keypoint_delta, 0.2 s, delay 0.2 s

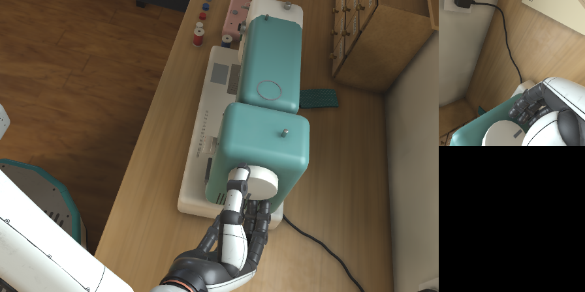R 140 572 268, 28 -8 96, 44 90 -5, 99, tips 21 6 177, 30 126 178, 5 127 178, -17 127 173, -39 130 154. Camera 797, 13 84 52, 99 -15 0

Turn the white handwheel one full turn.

R490484506600528482443538503t500500500i500500500m500500500r500500500l500500500
